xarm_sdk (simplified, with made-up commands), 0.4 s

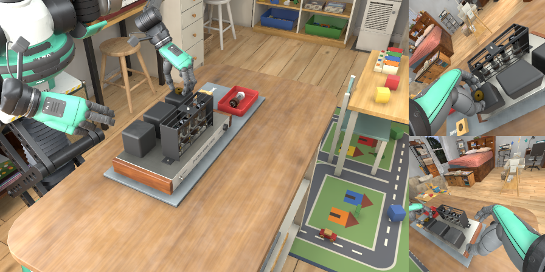R 452 -100 270, -20 68 -70, 96 29 0, 65, tips 15 7 124, 24 87 125, 6 87 125, -10 40 66, -22 39 60. L 402 255 157, 0 0 -100, -99 -12 0, 34, tips 15 -23 124, 24 -71 125, 6 -71 125, -10 -40 66, -21 -39 60. Base. Camera 1071 -517 738, -47 64 -60, 81 59 0
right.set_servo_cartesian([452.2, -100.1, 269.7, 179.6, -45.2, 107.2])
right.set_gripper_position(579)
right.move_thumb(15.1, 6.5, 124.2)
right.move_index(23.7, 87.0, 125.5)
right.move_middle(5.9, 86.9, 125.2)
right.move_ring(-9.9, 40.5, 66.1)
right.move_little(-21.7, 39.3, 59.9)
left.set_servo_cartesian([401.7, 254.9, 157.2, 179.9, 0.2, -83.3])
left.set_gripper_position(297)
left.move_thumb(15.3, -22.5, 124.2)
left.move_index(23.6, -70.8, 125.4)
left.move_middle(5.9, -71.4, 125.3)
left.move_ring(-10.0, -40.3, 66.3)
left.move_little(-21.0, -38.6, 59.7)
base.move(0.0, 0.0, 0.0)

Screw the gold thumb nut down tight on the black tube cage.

right.set_gripper_position(583)
right.move_thumb(15.0, 6.7, 124.2)
right.move_index(23.6, 88.0, 125.5)
right.move_middle(5.8, 87.1, 125.2)
right.move_ring(-9.9, 40.5, 66.2)
right.move_little(-21.6, 39.3, 59.9)
left.set_servo_cartesian([401.8, 255.0, 156.6, 179.9, 0.2, -83.3])
left.set_gripper_position(183)
left.move_thumb(15.3, -27.8, 124.2)
left.move_index(23.6, -62.8, 125.3)
left.move_middle(5.9, -63.3, 125.3)
left.move_ring(-9.3, -40.3, 65.9)
left.move_little(-21.2, -39.1, 59.3)
base.move(0.2, 0.0, 0.0)
